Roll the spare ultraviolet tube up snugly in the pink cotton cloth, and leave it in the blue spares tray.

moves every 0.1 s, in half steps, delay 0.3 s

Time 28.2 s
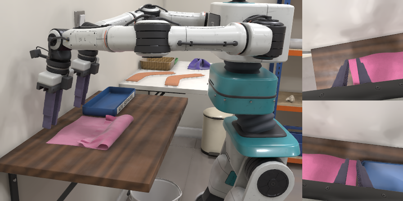C517 R436596551480598505524500597024e498520604 L425596498480598505523500597024e502524456

R499540498 L497540499
R500534500 L498534501e500514504
R500528500498500501491 L501528502500500500491e498508505
R497516493 L502514508
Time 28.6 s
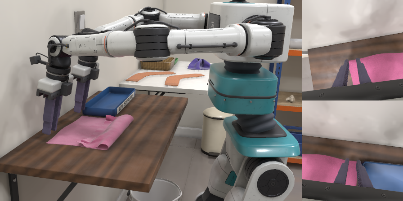C517 R436603550480598505524500597024e497524603 L424603498480598505523500597024e502528457

R496504486500500500489 L502504514500500500489
R498504486 L502504513
R498504492 L501504506
L502504504
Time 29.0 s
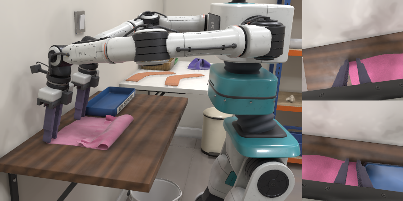C517 R436608549480598505524500597024e497526601 L424608499480598505523500597024e501529458

hold
hold
R500504500500500500493 L500504500500500500493
R500504500500500500493 L500504500500500500493
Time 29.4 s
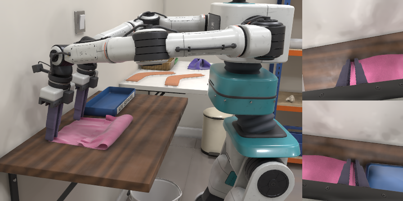C517 R435608548480598505524500597013e497527600 L425608501480598505523500597013e501529459

R500504500500500500493 L500504500500500500493
hold
hold
R500504500500500500495 L498504496500500500495
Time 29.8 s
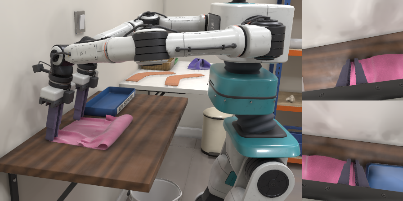C517 R436608548480598505524500597013e497527600 L425608501479598505523500597013e501529459

hold
hold
hold
hold
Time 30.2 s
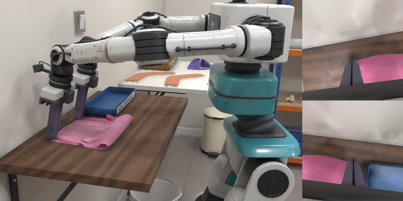C517 R436608548480598505524500597001e497527600 L425608501479598505524500597001e501529459

R502488499 L503488496
R506468499 L506468495
R514440498 L514442496
R524420495499500498500 L524424495499500498500
R540414490500500496500 L538416491499500494500e513448472
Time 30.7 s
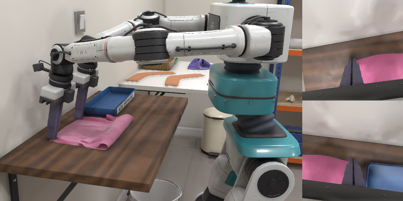C517 R437603548480598505524500597001e497525601 L426603500479598505524500597001e502527457

R554418488501500493500 L552418488498500492500
R566426484498500492500e508452516 L566428484498500492500
R577438481498500492500e510454515 L577438481499500494500
R588452480498500492500 L585452479498500492500
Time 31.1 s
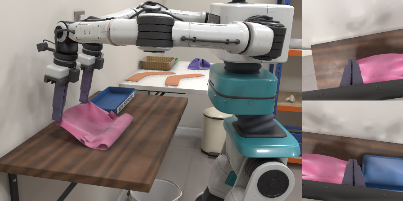C517 R445586546482598504524500597001e498514605 L433587499482598504524501597001e505517450

R594468479498500492500 L593468478498500492500
R596486479500500491500 L596486479500500491500
R599504475499500489500 L598504478499498489500
R596526474498500490500 L595526477497498488500e535504457
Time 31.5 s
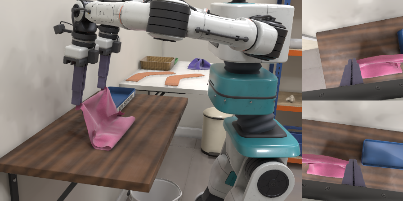C517 R463575541486599503523501597001e500506609 L452576494486599503524501597001e513511437

R590544479498500490500 L588546480498500490500e531510463
R575562484498500490500 L575564484499500489500e525524468
R559574485498500490500 L559574485499500489500e515530480
R540574490498500492500 L540572490498500490500e505526491
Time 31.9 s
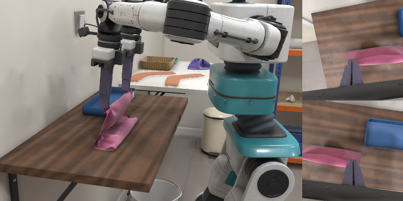C517 R485580536492600502524500597001e500507609 L473580489492600501523501597001e521512427

R522566494499500494500 L524564495498500492500
R513552498 L513550498
R506538499498500496523 L506538499500500496523
R504522498 L502520499
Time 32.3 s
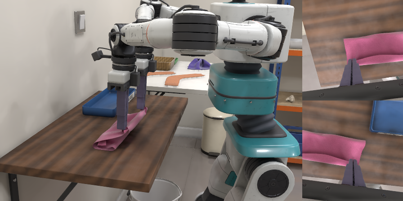C517 R494596534499600501524500597001e498515607 L482596487498600500523500597001e522518424

hold
hold
hold
hold
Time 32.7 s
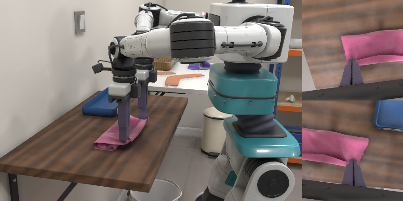C517 R495601534500600500524500597012e498518607 L483601487500600500523500597008e522521424

hold
hold
hold
R504484503 L505484496
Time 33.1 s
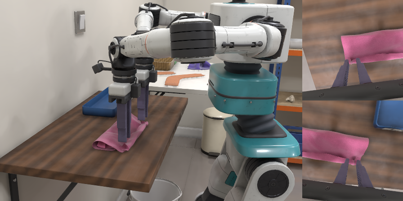C517 R495601533500600500524500597024e498518607 L483601487500600500523500597024e522521424

R508470503500502500503 L506470490
R503474496500512500500 L499470485
R494488492500522500507 L491478482
R486494489500530500500 L483484479
R482496486500536500504 L481484478
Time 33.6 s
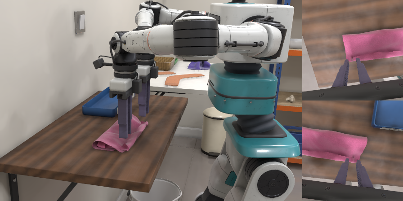C517 R496597533500600500527500596026e498516607 L483596485500600500523500597024e524519422

R482498484500538500500 L480484476
R481498483500536500505e500490482 L480484476
R481498483500536500500e500492482 L480484476
R482498484500536500504 L480484476
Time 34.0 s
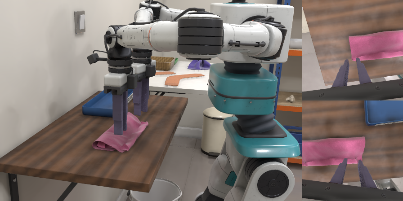C517 R492596531500600500552500586035e498515604 L479592480500600500523500597024e526518421

R482500484500536500500 L480484476
R480498485500536500505 L480484476
R482498484500536500500 L480484476
R482498484499536503504 L480484476
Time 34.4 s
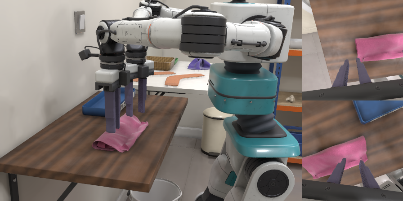C517 R488595527500600500573500568044e498515600 L475589475500600500523500597024e527517420

R482498484499536503500 L480484476
R482498484500536500504 L480484476
R482498484500536500500 L480484476
R481498483500536500505 L480484476e499488503
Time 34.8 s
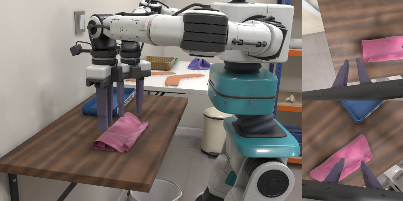C517 R484595523500600500590500544053e498515596 L470585469500600500523500597024e527516420

R481498483500536500500 L480484476
R482498484498536501504 L480484476
R482498484498536501500 L481484478
R482498484500536500504 L479484479
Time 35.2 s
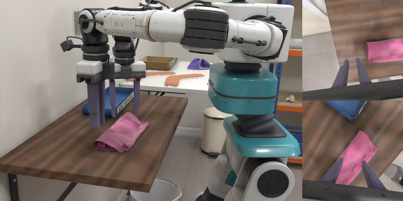C517 R479594520501600500599499517062e498515591 L466581464500600500523500597024e527514420

R482498486501534502500 L481484478
R483498488501530502500 L483486479
R488498488500522500500 L486490485
R492500493500516500500 L490494489
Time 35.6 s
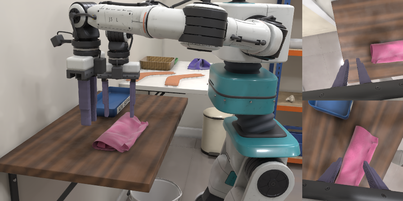C517 R475594516500600500599500489070e499515587 L461578459500600500523500597024e526514421

R496500495 L496496495
L499498498
R500500500498500501500
hold
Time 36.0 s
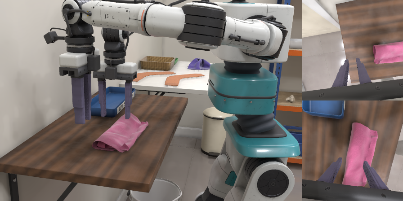C517 R473594515500600500597500477070e500516584 L459576457500600500523500597024e526513422

hold
R504516500500502500500
R506532499500504500500
R504546500500504500500
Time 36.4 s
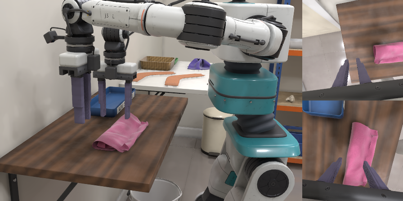C517 R473594515500600500597500476070e499516585 L459576457500600500523500597024e526513422

R502552499
R500544500
R500532500
R500518500
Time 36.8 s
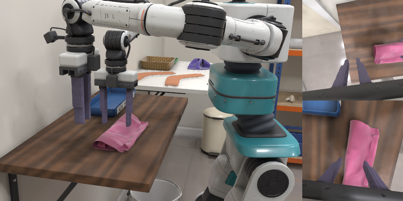C517 R474603515500600500597500474070e499520584 L459576457500600500523500597024e526513422

hold
hold
R500498500500500500460
R500498500500500500460
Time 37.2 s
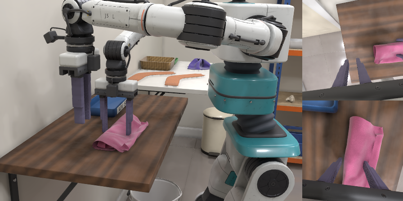C517 R474607515500600500597500474070e499523584 L459576457500600500523500597024e526513422

R500500500500500500460
hold
hold
R500500500500500500490
R500500500500500500495
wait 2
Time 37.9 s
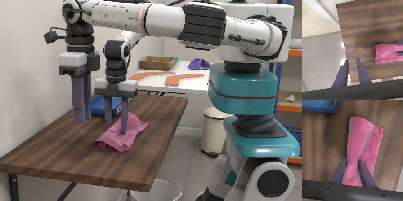C517 R474607515500600500597500474031e499523584 L459576457500600500523500597024e526513422

hold
hold
hold
R500498500
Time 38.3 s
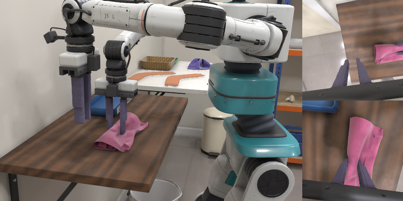C517 R474607515500600500597500474031e499523584 L459576457500600500523500597024e526513422

R500484500
R500466500
R498444501
R495428503
R486414504
R477408513
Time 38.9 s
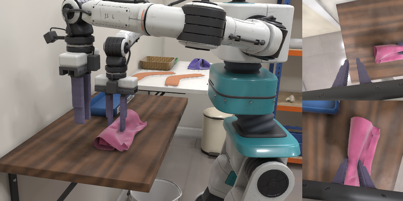C517 R474602515500600500597500474031e499519585 L459576457500600500523500597024e526513422

R471422541501500502500
R469444570502498504500
R470470592502498504500e499472578
R473492601503498505500
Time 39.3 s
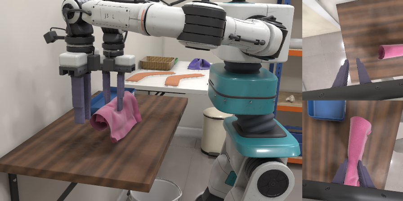C517 R470583517499600499597501474031e500510588 L459576456500600500523500597024e526513422

R474500603503498505500
R474500603503498505500
R475500605503498505500
R475500605503498505500
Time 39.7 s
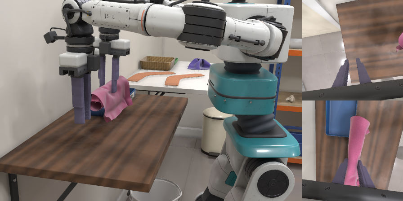C517 R464578538495600501597505476031e500505608 L459576457500600500523500597024e526513422

R474500603503498505500
R474500603503498505500
R474500603503498505500
R476502602503498505500e532498562
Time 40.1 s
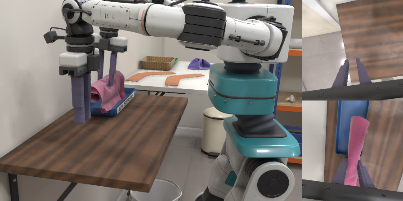C517 R458577561490600501597510477031e505506627 L459576457500600500523500597024e526513422

R476502598503498505500e531502556
R478498588503498505500e530506550
R483500568502498504500
R488500544
